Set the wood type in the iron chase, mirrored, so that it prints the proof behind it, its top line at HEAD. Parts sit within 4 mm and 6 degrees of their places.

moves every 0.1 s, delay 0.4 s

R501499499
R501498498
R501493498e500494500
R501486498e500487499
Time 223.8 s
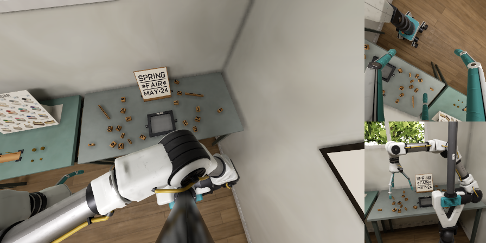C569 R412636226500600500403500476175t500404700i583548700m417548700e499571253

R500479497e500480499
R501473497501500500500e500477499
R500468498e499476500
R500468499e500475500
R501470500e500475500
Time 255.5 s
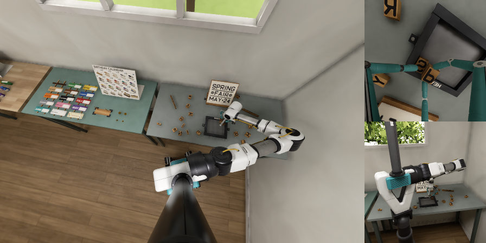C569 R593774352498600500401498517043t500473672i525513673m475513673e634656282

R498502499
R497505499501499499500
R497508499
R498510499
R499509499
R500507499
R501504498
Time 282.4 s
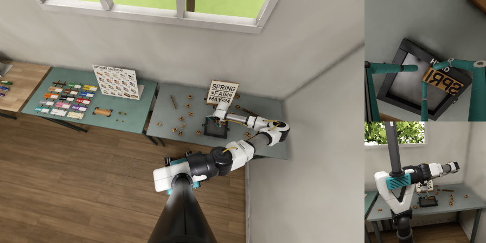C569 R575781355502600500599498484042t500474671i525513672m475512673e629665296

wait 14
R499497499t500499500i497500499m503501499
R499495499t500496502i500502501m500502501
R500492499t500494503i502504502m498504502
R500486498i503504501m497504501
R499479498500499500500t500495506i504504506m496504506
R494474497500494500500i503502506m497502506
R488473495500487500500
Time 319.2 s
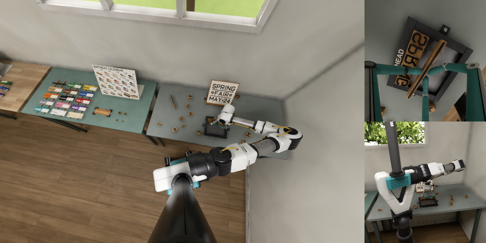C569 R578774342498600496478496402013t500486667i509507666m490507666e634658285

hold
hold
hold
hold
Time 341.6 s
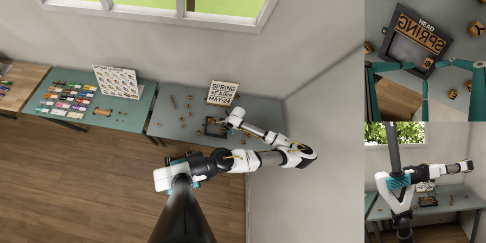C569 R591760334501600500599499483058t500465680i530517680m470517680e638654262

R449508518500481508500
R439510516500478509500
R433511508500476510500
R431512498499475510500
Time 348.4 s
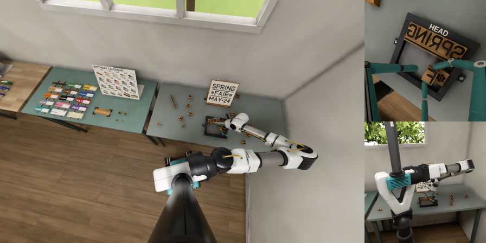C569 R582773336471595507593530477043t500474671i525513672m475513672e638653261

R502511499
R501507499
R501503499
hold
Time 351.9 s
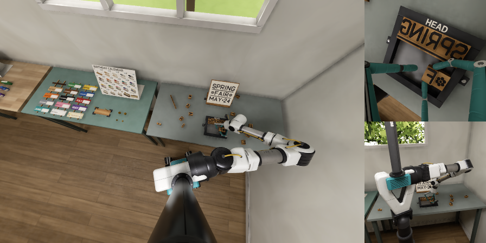C569 R582779335473596508593528476047t500471673i527514673m474514673e638654265

R479484518499477497500
R471492526499468496500
R462497534500458495500
R455498538501451495500
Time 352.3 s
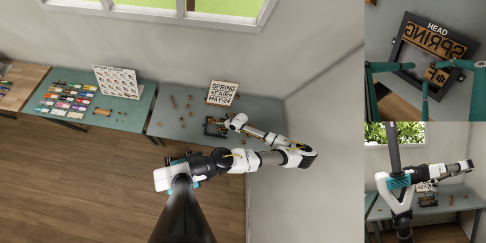C569 R581772336472596507594528480058t500465679i531518680m469518679e638653263

R451498541502446495500e471512582
R450498542503445495500
R450498542504445495500
R450498540504445496500
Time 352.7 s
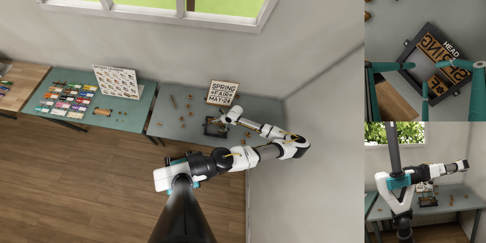C569 R571769345477597495595524520058t500465679i531518680m469518679e633657285

R450498539505445497500
R451498539506445498500e453502553
R452499538507445499500
R452498539507445500500
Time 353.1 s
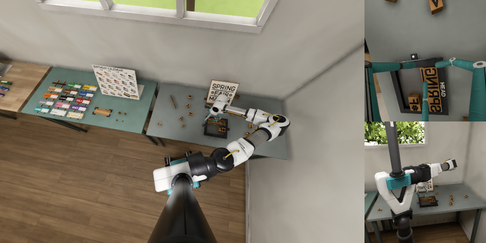C569 R555769359489598486562517576058t500465679i531518680m469518679e619660312

R452498538506445501500
R453499538506446501500e457502530
R457500534505449502500e460503525
R462501530505455502500e465502520
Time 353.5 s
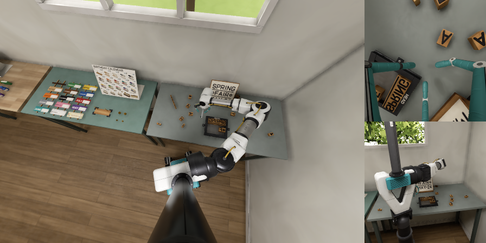C569 R538769374500599489500511599058t500465679i531518680m469518679e603661330

R469503524504464503500
R477506518503472503500
R485506512502482502500
R491504507501489501500
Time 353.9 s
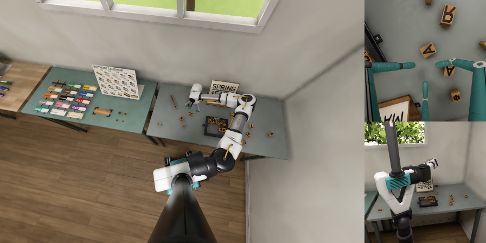C569 R523770387503600496439504579058t500465679i531518680m469518679e588662339

hold
R498499500
hold
hold
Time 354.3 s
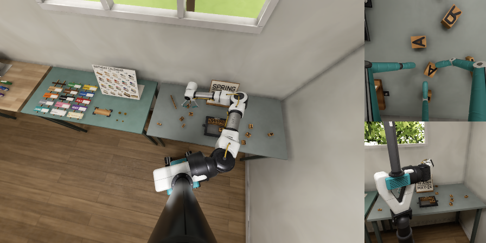C569 R515772394500600500417500556058t500465679i531518680m469518679e582664342

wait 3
R502507499
R504516500
R504522500501501500500
R501521500
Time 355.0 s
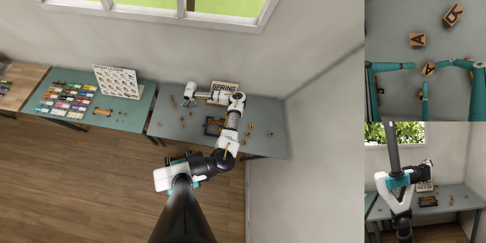C569 R514772395500600500416500554058t500465679i531518680m469518679e581664342

R500515499
R499509499t500503492i497498492m503498492
R499504499t500508488i492496487m508495488
R499502499t500501499i498499499m502499499
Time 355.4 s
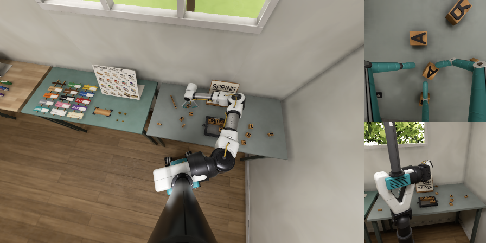C569 R516779395500600500416500554058t500465679i531518680m469518679e581668342

Rt500502500i497498500m504498500
Rt500503500i495497500m505498500
Rm506497497
hold
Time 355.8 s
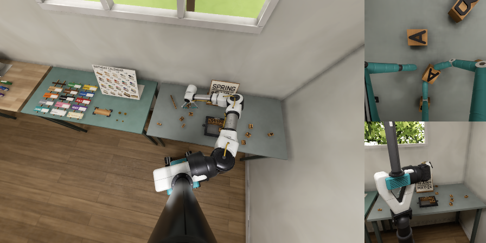C569 R516782396500600501416500554046t500471671i526515671m474514671e580670342

hold
hold
hold
R499495499
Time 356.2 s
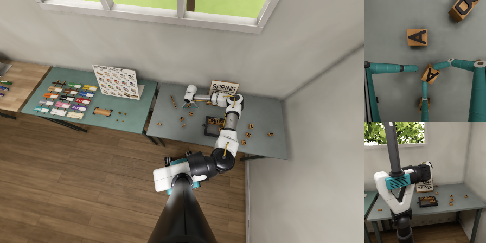C569 R516782396500600501416500554043t500474671i526513673m475513672e580670342

R499491498
R499483499e504489500
R500477498
R505472494500499500500
R511473487499498500500
R522478479499496500500
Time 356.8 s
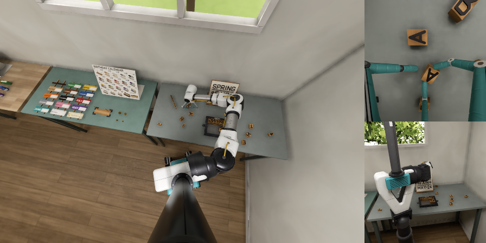C569 R516781395500600501416500554043t500474671i526513673m475513672e581668342

R530485471500494500500
R540492462500493500500
R546496456500492500500e551493465
R550498452500491500500e551495460
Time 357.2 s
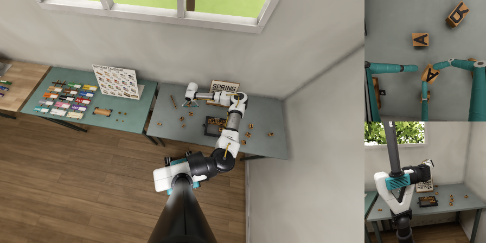C569 R518771393500600501415499553043t500474671i526513673m475513672e587663340

R550498451499491500500e550494456
R550499451499491500500e548495452
R550499452499491500500
R550499451499491500500
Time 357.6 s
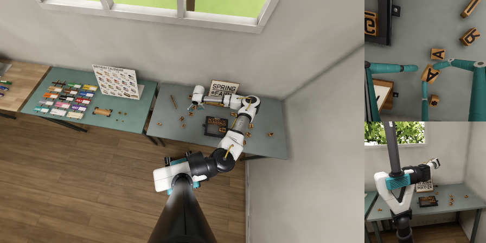C569 R533769380499600501411499545043t500474671i526513672m475513672e605660328

R550499451500491500500
R551499451500491500500
R550500452500491500500
R546503456499492500500
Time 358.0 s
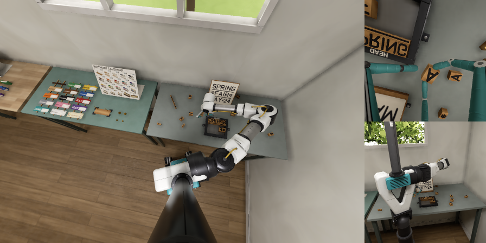C569 R551769363499600501406499535043t500474671i526513672m475513672e621659310

R540507460499493500500
R532509468500495500500
R524509475500496500500
R516507484
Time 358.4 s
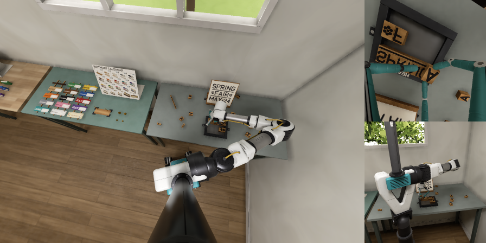C569 R569769347498600501403498524043t500474671i526513672m475513672e633658287

R509504490500498499500
hold
hold
hold
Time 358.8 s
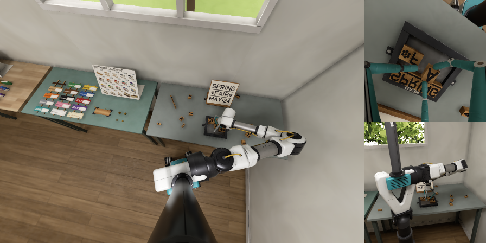C569 R580773337498600500402498518043t500474671i526513672m475513672e636657275

hold
hold
hold
hold
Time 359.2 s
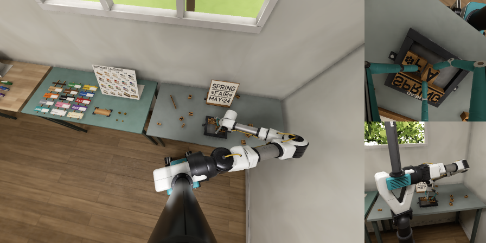C569 R582774335499600500401499517043t500474671i526513672m475513672e636657274

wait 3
R500502499499501501500
R500504499
R500508499
R500509499500501500500
R500508499
R501506498
R501504498
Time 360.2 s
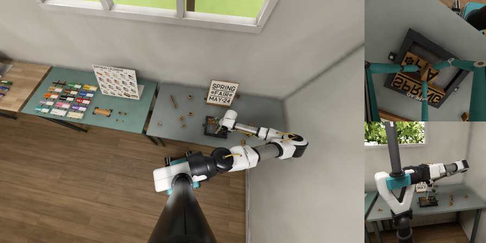C569 R582775335498600499402498517043t500474671i526513672m475513672e636657275

R501502498
hold
hold
hold
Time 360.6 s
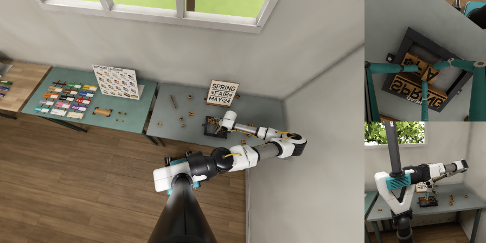C569 R583778335498600499402498518043t500474671i526513672m475513672e636657277

hold
hold
hold
hold
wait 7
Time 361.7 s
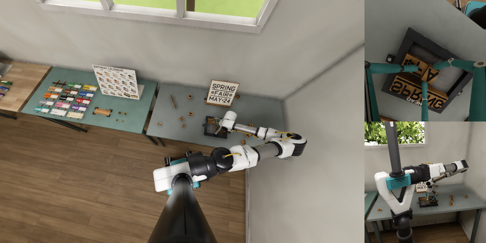C569 R583778335498600499402498518043t500474671i526513673m475513672e636657277

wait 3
Rt500499501i496500499m504499499
R499498499t500497502i499501500m501501500
R499496499t500494503i502503501m498503501
R499493499t500494503i503503502m497503502
R499486499t500495502m497503501
R498480499t500496506i503502506m497502506
R492478499
R483480501500501500500
R469486502500503500500
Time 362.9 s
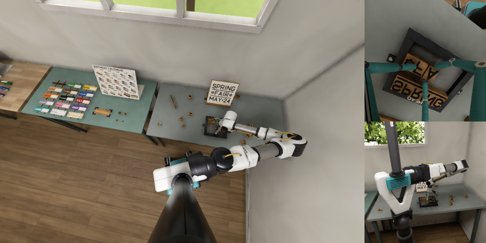C569 R583776335498600500402498518052t500468674i528516674m472516674e636657275

R456493504500505499500
R443498505500506499500
R434499506500507499500e481509558
R428499507500507500500e474509563
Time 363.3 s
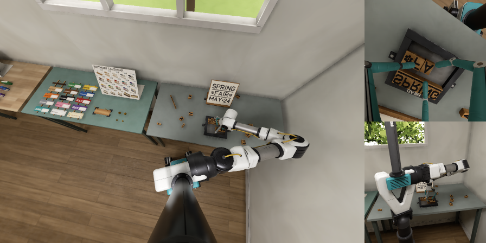C569 R578770336498600500402498520058t500465680i531518680m470518679e636656276

R427498507500508500500e467507566
R427499507500508500500e460508566
R427499507500508500500
R427499506500508500500
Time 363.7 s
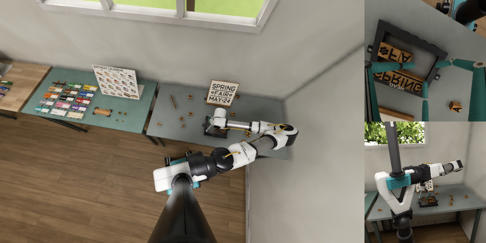C569 R556769338499600500404499528058t500465680i531518680m470518679e629660296

R428499506501508500500
R433500505501507500500
R441501505500506500500e452510537
R452504503500505500500e460507528
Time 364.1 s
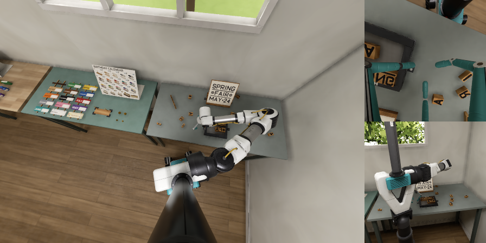C569 R531769340500600500407500537058t500465680i531518680m470518679e613663320

R463506502500504500500
R476505501
R486504500
hold
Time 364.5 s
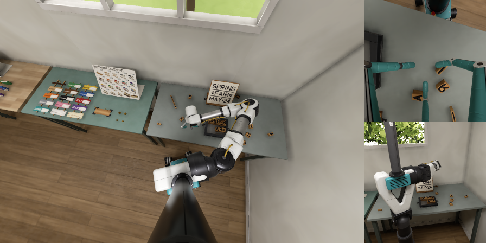C569 R510770342500600500410500544058t500465680i531518680m470518679e595667335

hold
hold
hold
hold
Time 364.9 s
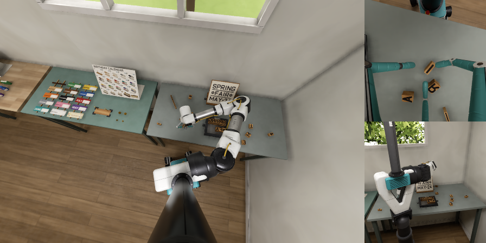C569 R503772343500600500411500546058t500465680i531518680m470518679e589669338

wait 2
R499507499500501500500
R499516499
R499522499
R499521498
R500515499
R500510498t500503492i497499492m502498492
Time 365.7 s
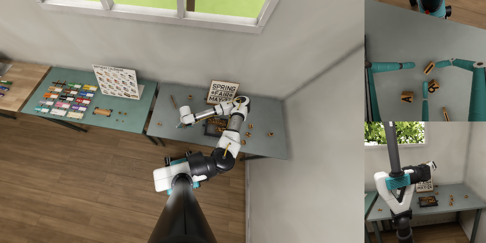C569 R503774343500600500412500547058t500465680i531518680m470518679e589670338

R499505499t500509488i492496488m507496488
Rt500502499i498499499m502499499
Rt500503500i497498500m504498500
Rt500503500i495497500m505498500
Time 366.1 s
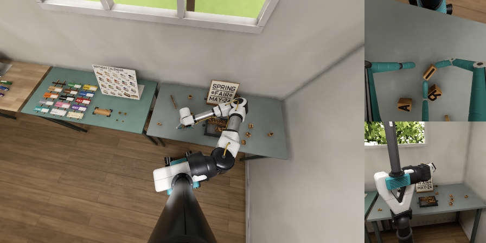C569 R503781343500600500412500547057t500465679i530517679m470517679e587674338

Ri494497497m506497497
hold
hold
hold
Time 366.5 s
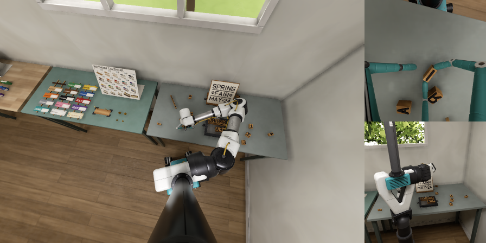C569 R503782343500600500412500547046t500471673i526515674m474514673e587675338

hold
R499496499
R499492499
R499484499
R500478499500501500500e508487499
R505473499500506500500e512484497
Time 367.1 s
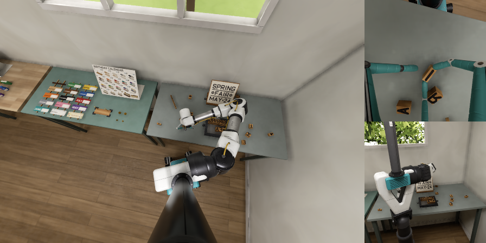C569 R503782343500600500412500547043t500474671i525513673m475513672e587675338

R511473498500512500500e517485493
R519478497500522500500e524490487
R526485496500531500500e530495481
R535492495500541500500e535498475
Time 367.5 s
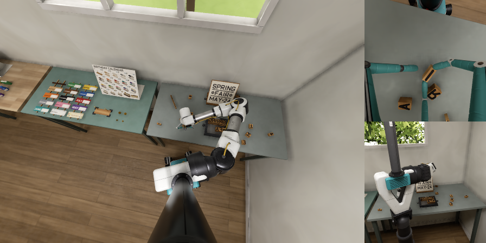C569 R503776343500600500412500548043t500474671i525513673m475513672e589671338

R541497494500548500500
R544499494500553500500
R545499494501554500500
R545499494501554499500
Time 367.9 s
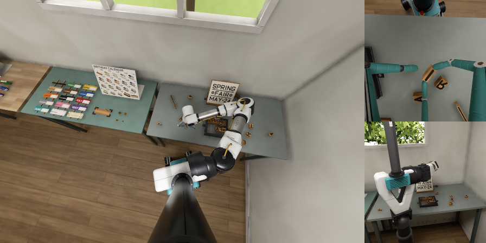C569 R511769342500600500429499571043t500474671i525513673m475513672e599668332

R545499494500554499500e536493461
R545499495500554499500e533491461
R545499494500554500500e531490459
R545499494501554500500e528489459
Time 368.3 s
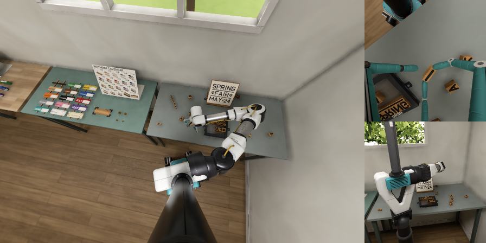C569 R526769340500600501486499599043t500474671i525513673m475513672e613669319

R545498494501554499500
R545499494500554499500
R544500495500553499500
R541503495500549499500
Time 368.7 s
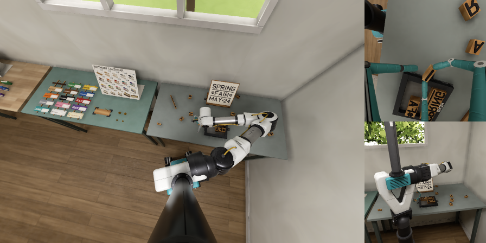C569 R542769339500600501551499586043t500474671i525513673m475513672e624665306

R537507495500544499500
R529509496500536500500
R522509497500527500500
R514507498500518500500
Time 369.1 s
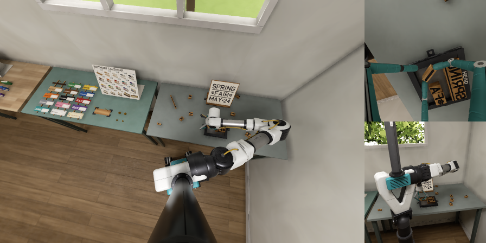C569 R559770338501600500593499536043t500474671i525513673m475513672e631661293

R508504498501510499500
R503501498501505499500
hold
hold
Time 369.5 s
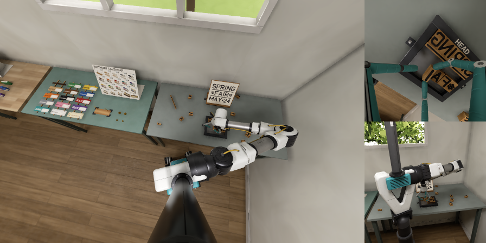C569 R569773337501600499600499495043t500474671i525513673m475513672e633660287

hold
hold
hold
hold
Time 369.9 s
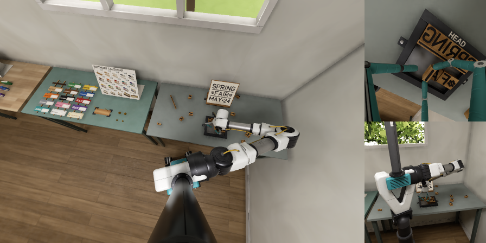C569 R571774337502600500599498488043t500474671i525513673m475513672e633659286

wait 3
R498501499500499500500
R497505499500498501500
R497509499
R499512499
R501512499
R503510498
R503506498
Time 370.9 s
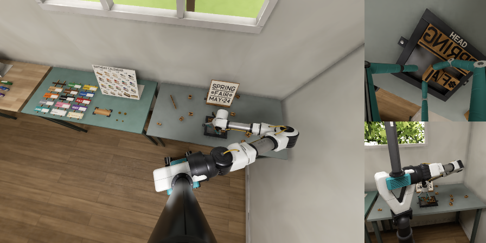C569 R570776337501600500599499489043t500474671i525513673m475513672e633660287

R502503498
R500501499
hold
hold
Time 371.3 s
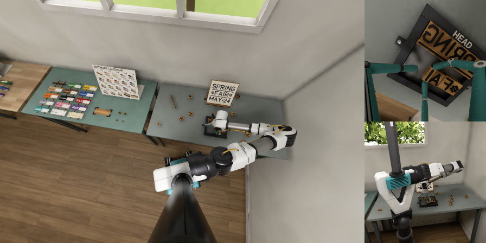C569 R571780336501600500599499490043t500474671i525513673m475513672e632661288

hold
hold
hold
hold
hold
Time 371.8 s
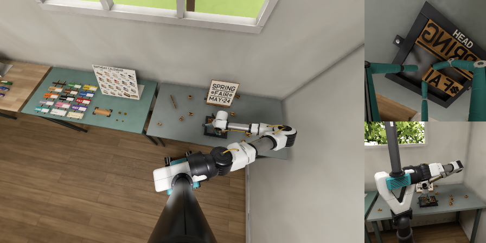C569 R571780337501600500599499490043t500474671i526513672m475513672e632661288

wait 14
Rt500499500i496500499m504500499
R500498499t500497501i499501500m501502500
R500495499t500494502i502503501m498503501
R499492499t500495503i503503502m497504502
R499486499t500497502i503503501
R498480499500499500500t500497506i503502506m497503506
R493474500500494500500m498501506
R486473502500488500500
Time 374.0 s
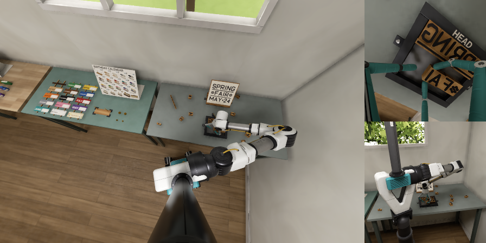C569 R571779337501600500599499490050t500468673i527515674m473515673e633661288

R476481506500477500500
R466490510500468500500
R456497513499457499500e484511539
R449498516500450499500
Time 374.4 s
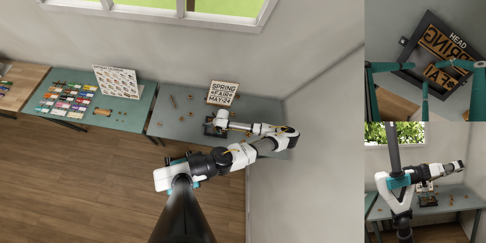C569 R569772337501600500600499496057t500465679i531517679m470518680e633659286

R445498517500446500500
R444499516500445500500
R443499516500444501500
R443499517500444500500e464507546
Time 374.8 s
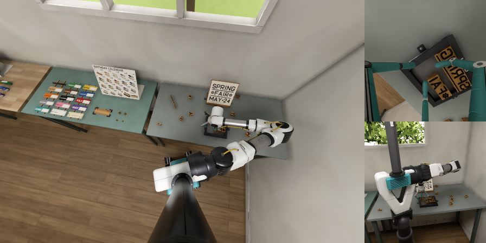C569 R555769342501600500590499543057t500465679i530517680m470517680e627663299

R443498517500444500500e461503545
R443498517500444500500e458502543
R443499517500444500500e458501539
R444499516500445501500e455500536
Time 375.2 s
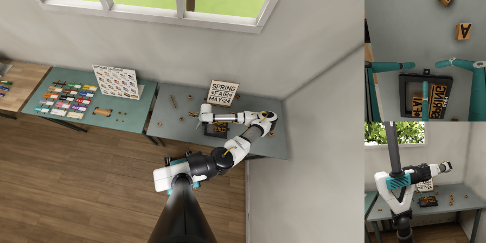C569 R535769348501600501542499591057t500465679i530517680m470517680e615668316

R449500515500449500500
R454501513500455500500
R464504510500464500500
R472506507500472500500
